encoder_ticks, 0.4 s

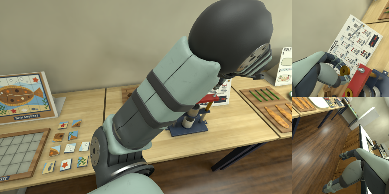R joints 167 21 31 130 52 -9 19, 444 -222 1182, 0 0 -100, 91 -42 0, 81, tips 13 -8 103, 20 86 105, 5 88 106, -9 34 55. L joints 148 -6 -10 95 24 -31 41, 555 340 1170, -1 0 -100, -48 -88 0, 22, tips 13 -21 104, 21 -56 105, 5 -56 105, -9 -36 47. Torso joints 819. Base. Head 65 46. Camera 87 72 1553, 29 63 -72, 91 -42 0
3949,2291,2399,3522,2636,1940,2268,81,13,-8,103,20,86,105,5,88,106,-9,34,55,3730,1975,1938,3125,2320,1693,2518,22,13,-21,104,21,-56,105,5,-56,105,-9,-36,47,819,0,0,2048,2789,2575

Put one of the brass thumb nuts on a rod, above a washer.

3952,2292,2400,3525,2637,1940,2269,81,13,-8,103,20,88,106,5,88,105,-9,33,55,3691,1967,1953,3085,2321,1692,2529,8,15,-32,101,20,-51,103,5,-51,104,-9,-36,47,819,0,0,2048,2789,2575
